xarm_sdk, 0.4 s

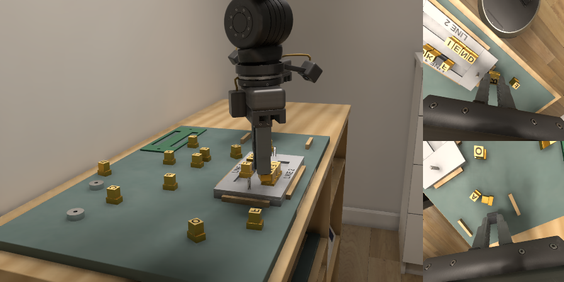R 475 -189 89, -3 0 -100, 98 -20 -2, 15. L 369 140 88, -3 0 -100, -52 85 2, 15. Base. Camera 165 732 307, 42 -86 -28, -90 -43 -3
right.set_servo_cartesian([475.1, -188.6, 88.8, -178.6, 0.6, 78.8])
right.set_gripper_position(115)
left.set_servo_cartesian([369.0, 139.7, 87.9, 179.0, -1.5, -148.5])
left.set_gripper_position(117)
base.move(0.0, 0.0, 0.0)

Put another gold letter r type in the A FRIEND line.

right.set_servo_cartesian([474.7, -188.6, 89.5, -178.6, 0.6, 78.7])
right.set_gripper_position(0)
left.set_servo_cartesian([374.6, 89.6, 93.7, 181.4, -3.4, -194.4])
left.set_gripper_position(1)
